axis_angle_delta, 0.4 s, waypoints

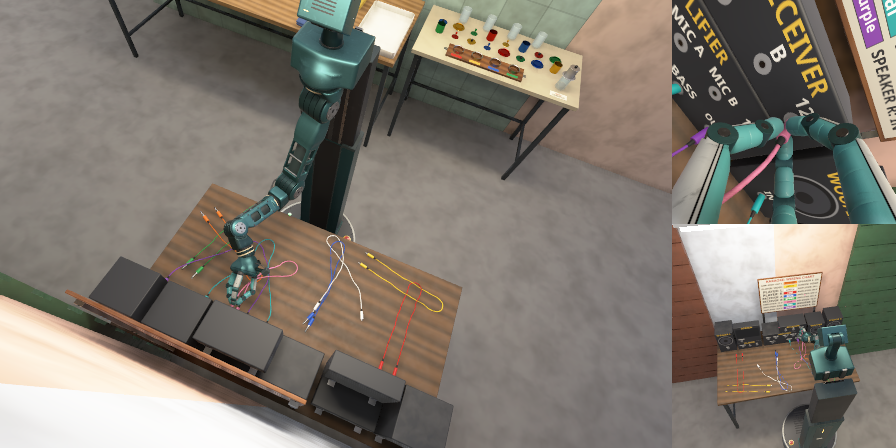R 658 -15 190, 93 16 -32, 31 -83 47, 6, tips 0 -10 150, 10 6 150, -11 6 151. Base. Camera 870 305 1374, -47 -10 -88, -39 91 11

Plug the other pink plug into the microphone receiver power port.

position: -0.8 -0.1 -0.1; rotation: -0.01 0.76 -0.65 0.3; gripper: 1.2; thumb: 0.0 1.7 -1.0; index: -2.7 -1.0 -1.8; middle: 2.9 -1.3 -2.2
base: 0.0 0.0 0.0
